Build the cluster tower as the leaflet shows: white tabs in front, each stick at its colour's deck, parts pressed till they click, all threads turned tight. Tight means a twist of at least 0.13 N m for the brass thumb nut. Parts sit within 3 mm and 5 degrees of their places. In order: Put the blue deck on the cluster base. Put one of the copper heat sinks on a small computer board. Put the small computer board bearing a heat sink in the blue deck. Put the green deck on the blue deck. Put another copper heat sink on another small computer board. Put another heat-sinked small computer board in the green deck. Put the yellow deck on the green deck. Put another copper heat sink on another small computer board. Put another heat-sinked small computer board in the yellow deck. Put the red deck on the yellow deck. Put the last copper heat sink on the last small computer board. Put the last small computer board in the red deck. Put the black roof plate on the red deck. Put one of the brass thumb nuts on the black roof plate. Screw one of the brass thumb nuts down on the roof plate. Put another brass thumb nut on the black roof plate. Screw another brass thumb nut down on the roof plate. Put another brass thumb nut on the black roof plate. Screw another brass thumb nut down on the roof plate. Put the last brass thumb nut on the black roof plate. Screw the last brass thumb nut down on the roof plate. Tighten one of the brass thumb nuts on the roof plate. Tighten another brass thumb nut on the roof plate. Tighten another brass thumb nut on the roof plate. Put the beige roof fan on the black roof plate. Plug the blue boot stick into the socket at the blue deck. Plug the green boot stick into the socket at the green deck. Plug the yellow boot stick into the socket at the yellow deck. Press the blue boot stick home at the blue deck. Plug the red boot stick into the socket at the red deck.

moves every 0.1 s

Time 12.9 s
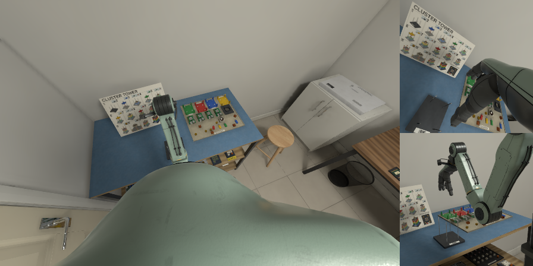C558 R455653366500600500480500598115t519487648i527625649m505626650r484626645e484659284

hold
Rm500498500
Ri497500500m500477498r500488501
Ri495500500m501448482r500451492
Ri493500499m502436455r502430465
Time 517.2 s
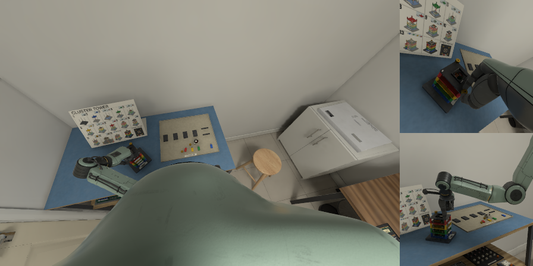C558 R390699322500600501546499589002t517540648i522571650m508552578r487550569e458658261

hold
hold
Rt502507498i501494498
Rt500501500i500499500m500499501r500500501
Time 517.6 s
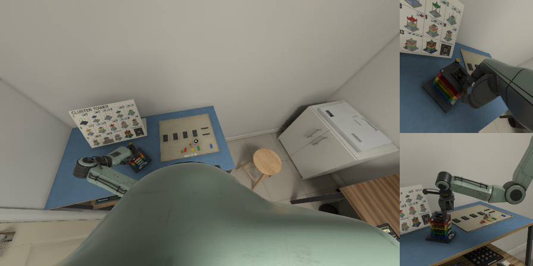C558 R389699322501600500545499589004t518540648i522571650m508553577r487550568e457658261

Rt500499500i500501500
hold
Rt500499500i500501500
hold
Rt500497500i499503500
hold
Rt500499500
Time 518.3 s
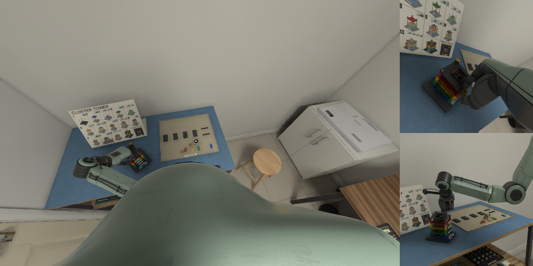C558 R389699322501600500545500589009t517536648i521575650m508552578r487550569e457658261

hold
R500500500500492500500
R500500500500476500500
R501500500500463500500i500501500m500500501r500499501
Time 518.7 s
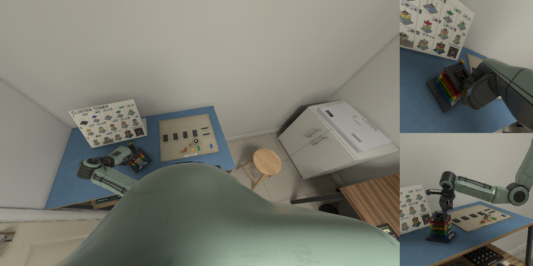C558 R389699323501600500523500597009t517536648i521576650m508552578r487550569e462660260

R501500499500460501500
R501500500500462501500
R500500500500463501500t502502500i500498500m500500511r500499510
R499500500500465501500t502504500i500496500
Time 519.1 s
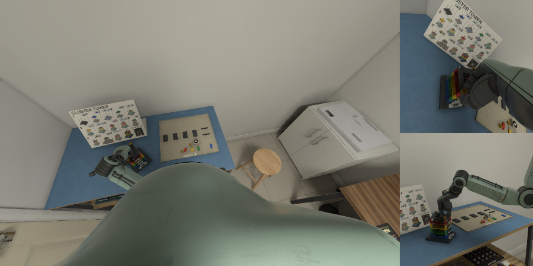C558 R389699322501600500466500594007t518537648i521575650m508551584r487548575e475665256

R499500500500467501500
R500500500500472501500t501503500i501496500
Rt500501500i500499500
R501500501500503500500t500505498i501494498m500500499r500500499
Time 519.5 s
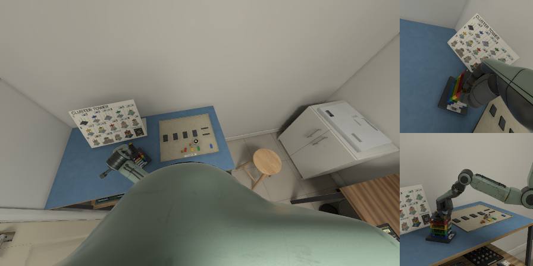C558 R389699322500600500440500580004t520539648i521573650m508552589r487549579e480666256

R500500500500518500500t501510497i502488496m500500496r500500496
R499500500500528500500t501512496i502487495
R499500500500533500500m500500496r500500496
R500500500500536500500t502512497m500500496r500500497
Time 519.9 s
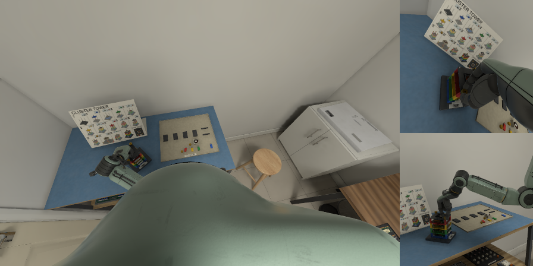C558 R389699323500600500478500598003t518540648i522571649m508552584r487549574e476665256

R500499500500537500500t503512497i502489497m500500496r500500497
R500499499500539499500m500500496r500501497
R500500500500541499500
R500500500500535499500i501488496m500500496r500501497
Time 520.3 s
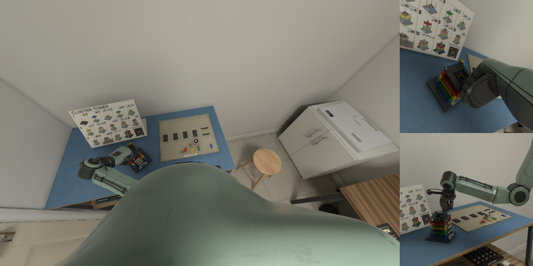C558 R389699323500600500536500593003t518540648i522571650m508552580r487550571e462660260

R500499500500519499500
Rm500501497r500501497
hold
hold
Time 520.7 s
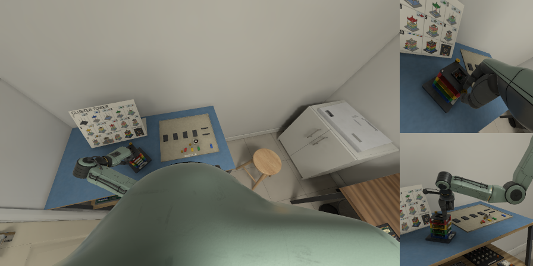C558 R389699322500600500545500589003t518540648i521571650m508553576r487551568e457658261

Rt503508498i501493498
Rt500501500i500499500r500500501
Rt500499500i500501500
hold
Rt500499500i500501500
Rm500500501
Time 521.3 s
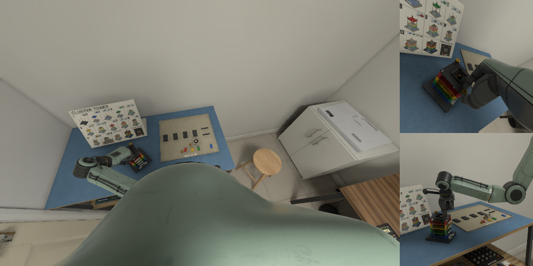C558 R389699322500600500545500589006t517538648i521573650m508553576r487551569e457658261

Rt500498500i499502500
hold
Rm500499501
Rt501499500i500502500m500499506r500498505
R500500500500494500500t502499500m500500505r500498507
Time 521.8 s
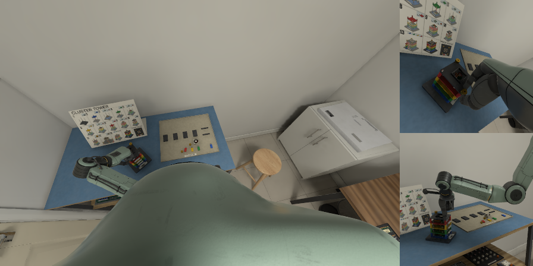C558 R389699322500600500545500589009t517536648i521576650m508552579r487550570e457658261

R500501500500477500500t502499500m500500504r500498508
R500500500500464500500t501499500i500501500m500500503r500500506
R501500499500461500500
R501500500500461501500m500500503
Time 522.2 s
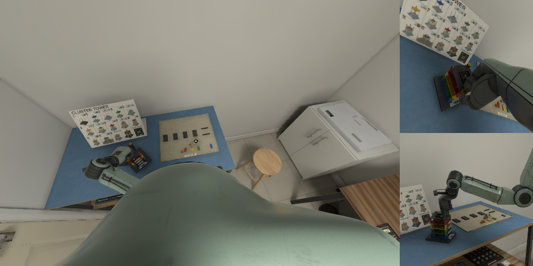C558 R389699322501600500494500600011t519535648i521577650m508552584r487549579e468663258

R500500500500462501500t501502500i500498500m499500506r500500501
R499500500500465501500t500504500i500497500
R500500501500467501500i500496500
R500500501500471501500t500503500i500496500
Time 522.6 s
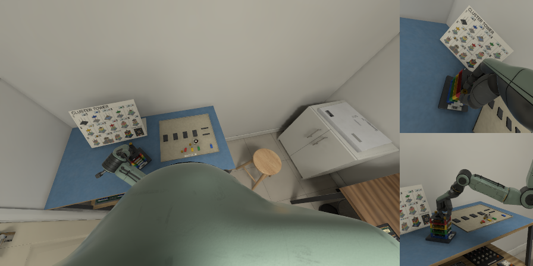C558 R389699322501600500445500584006t519538648i521574650m508552590r487549580e479665256

R501500500t500499500i500496500
R501500500500501501500i501496500
R500500500500517500500t500503499i500496499m500500499
R500500499500528500500t501509498i501492497m500500497r500500497
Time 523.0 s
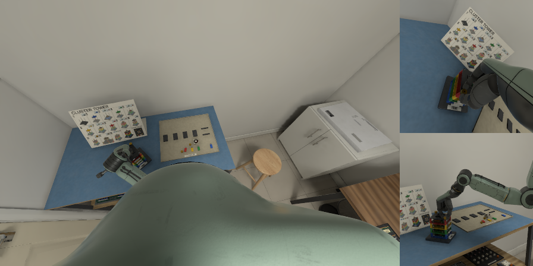C558 R389699322500600500453500588005t519538648i521572650m508552589r487549579e479665256

R500500499500532500500t501514496i502487495m501499496r500500496
R500500499500535500500m501500496
R500500500500537500500t503512497i502487496m500500496r500500497
R500500500500539499500m500500496r500500497
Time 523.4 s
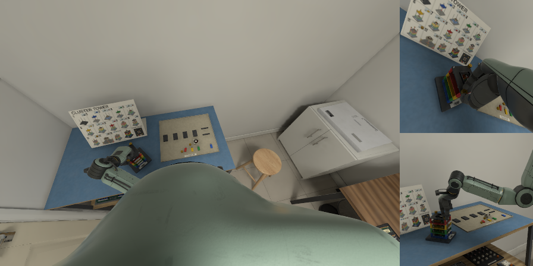C558 R389699323499600500505500600002t517540648i522571650m508552584r487549575e470663257

R500500500500541499500t505512497m500500496r500500497
R500500499500536499500m500500496r500501497
R500499499499521499500m500500496r500501497
hold
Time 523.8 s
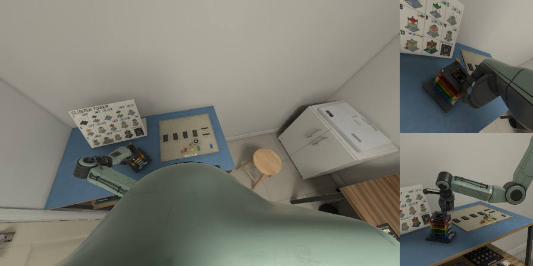C558 R390699322500600500546500589002t517540648i522571650m508552579r487550571e458658261

Rt506512497i502488496m500501497r500501497
hold
Rt504508498i501492498
Rt500502499i500498499m500499501r500499501
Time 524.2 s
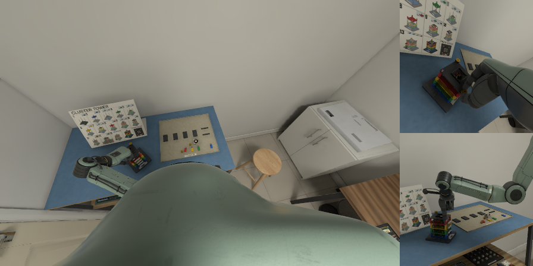C558 R389699322500600500545500589003t517540648i522571650m508553577r487551568e457658261

Rt499499500i499500500r500499502
R500499500t500499500i499500500
Ri500501500m500500501
Rt500499500
Rt501496500i500503499
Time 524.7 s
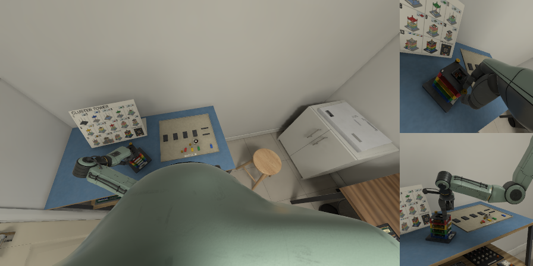C558 R389699322500600500545500589006t516538648i522574650m508552579r487550570e457658261

Rt500496500i499503499
Rt500498500
Rt501499500i499502500m500499503r500499504
R500499500t502499501i500502501m500500506r500499506
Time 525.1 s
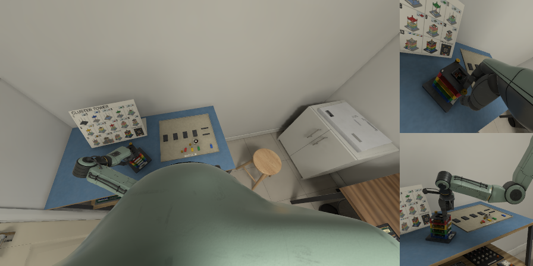C558 R389699322500600500545500589010t517535648i521577649m508552579r487549571e457658261

R500496500m500500504r500499507
R501490500t502499500m500500503r500500505
R505479502500497500500t501500500m500500503r500500503
R512472505500493500500
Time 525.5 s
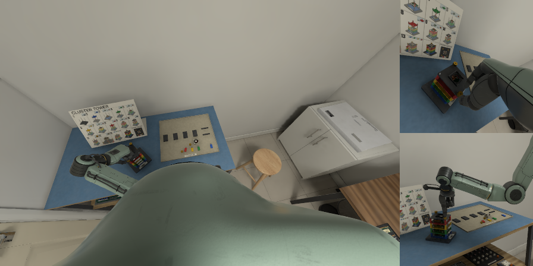C558 R391692323500600500542500591012t519534649i521578650m508552585r487548579e458658261

R522475509500488500500m500500503r500500501
R531483512500483500500m499500503
R535493514500481500500
R536502515500481500500m500501502
